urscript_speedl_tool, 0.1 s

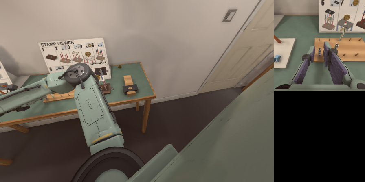R -589 445 373, -17 56 81, 98 0 20, 24. Base. Camera 515, 0 74 68, 100 0 0

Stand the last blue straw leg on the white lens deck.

speedl(in_tool([-0.013, -0.002, 0.020, 0.00, 0.00, 0.00]), a=5)
rq_move(204)
set_base([0.000, 0.000, 0.00])
